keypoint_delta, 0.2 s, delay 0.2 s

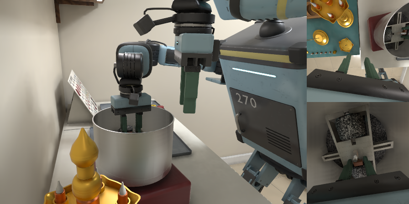R -62 285 616, 1 100 -1, -91 0 -41, 33. L 65 113 386, 0 100 0, 0 0 100, 40. Base. Camera 1261, 1 28 96, 100 -2 0

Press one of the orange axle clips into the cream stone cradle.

R500500499506501503494501497 L500500500 B500500500
